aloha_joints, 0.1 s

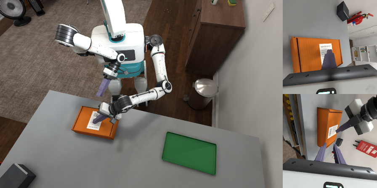R joints 144 -4 -110 133 -81 97 55, 363 -131 146, 70 -52 -49, 50 -12 86, 30. L joints 70 8 -55 81 80 -70 -125, 521 -157 103, 10 -76 -64, -16 -65 74, 0. Torso joints 213. Base. Camera 824 123 934, -49 0 -87, 6 100 -3
[1.224, 0.138, -0.955, 1.420, 1.401, -1.214, -2.175, 0.00, 2.518, -0.064, -1.923, 2.319, -1.422, 1.701, 0.966, 0.24, 0.213, 0.000, 0.000, 0.000]

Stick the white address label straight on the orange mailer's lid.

[1.199, 0.207, -0.977, 1.593, 1.384, -1.211, -2.063, 0.00, 2.519, -0.063, -1.923, 2.319, -1.422, 1.701, 0.966, 0.24, 0.213, 0.000, 0.000, 0.000]
